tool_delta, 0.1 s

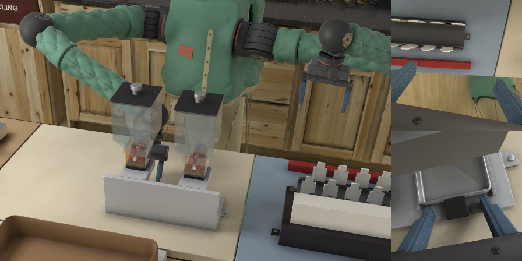R -120 987 1286, -11 85 -52, -98 0 20, 65. L 389 699 1300, 0 100 0, -93 0 36, 110. Camera 1012, 2 53 85, 100 -4 0

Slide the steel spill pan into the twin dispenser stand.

R496500494500500500500 L500500500
